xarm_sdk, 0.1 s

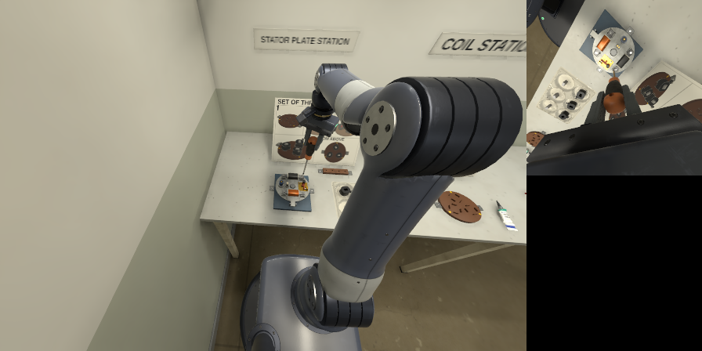R 503 33 1097, -1 0 -100, 52 85 0, 31. Base. Head 6 53. Camera 15 161 1531, 60 6 -80, 10 -100 0
arm.set_servo_cartesian([502.8, 32.9, 1096.6, -179.8, -0.5, 148.5])
arm.set_gripper_position(240)
base.move(0.0, 0.0, 0.0)
head.move(5.6, 52.6)

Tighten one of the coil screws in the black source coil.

arm.set_servo_cartesian([509.7, 33.0, 1096.0, -180.4, -0.4, 164.0])
arm.set_gripper_position(0)
base.move(0.0, 0.1, 0.0)
head.move(5.5, 52.6)
